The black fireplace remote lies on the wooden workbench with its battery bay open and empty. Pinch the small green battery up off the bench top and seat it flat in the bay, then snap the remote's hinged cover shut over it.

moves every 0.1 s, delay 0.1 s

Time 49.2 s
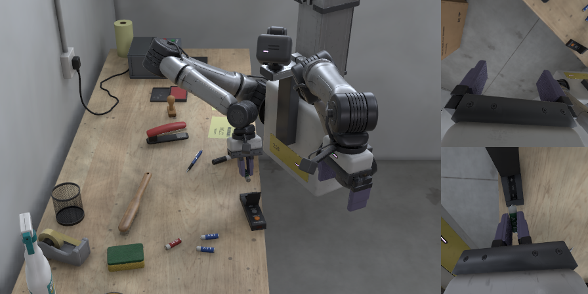C534 R524755596506595469402500479013e461689660 L565676475500600500460500592094e562652553

R504511478518500504500
R503513483515500504500
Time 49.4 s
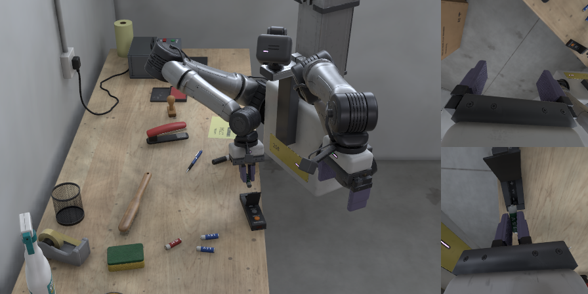C534 R525757591505598481402500479013e463689651 L565676474500600500460500592094e562652553

R503515488509500502500e511503474
R501515494
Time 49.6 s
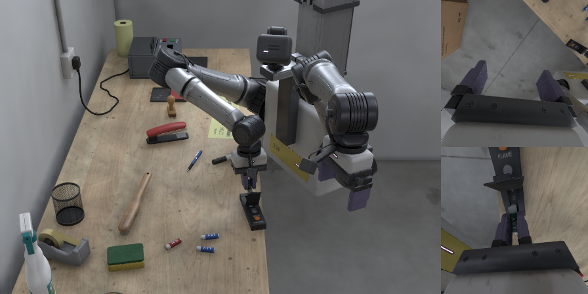C534 R526760587501600493402500479013e467690642 L565676474500600500460500592094e562652553

R500514497
R500512498
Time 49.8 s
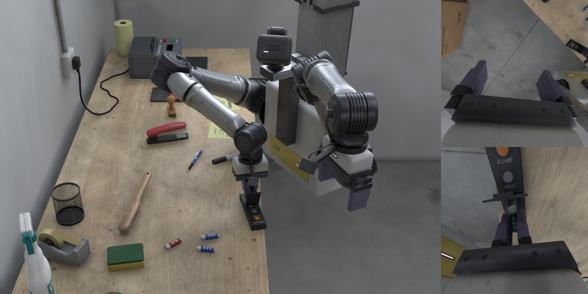C534 R527763586501600497402500479013e468691639 L565676474500600500460500592094e562652553

R501510498
R501507496
